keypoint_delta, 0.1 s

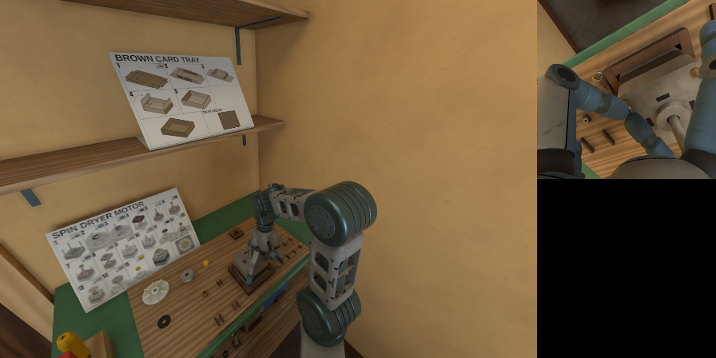R -12 623 479, 0 100 0, -86 0 51, 2, tips 0 -10 128, 106 0 151, 0 10 127, -107 0 151. Base. Camera 731, 0 50 87, 100 0 0

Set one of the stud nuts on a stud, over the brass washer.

R500505500496500502504500498t500501499i501500500m500498497r500500500 B500500500
